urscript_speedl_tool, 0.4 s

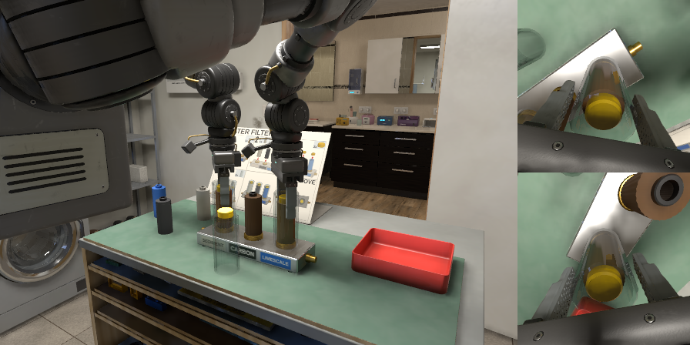R 60 263 755, 0 100 0, -18 0 98, 68. L -92 264 852, 0 100 0, -18 0 98, 68. Base. Camera 402, 0 23 97, 100 1 0

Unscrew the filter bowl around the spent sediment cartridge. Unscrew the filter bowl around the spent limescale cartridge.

speedl(in_tool([0.001, 0.000, 0.001, 0.01, 0.00, 2.07]), a=5) # right
rq_move(98) # right
speedl(in_tool([-0.001, 0.002, -0.002, -0.01, 0.00, 2.07]), a=5) # left
rq_move(98) # left
set_base([0.000, 0.000, 0.000])
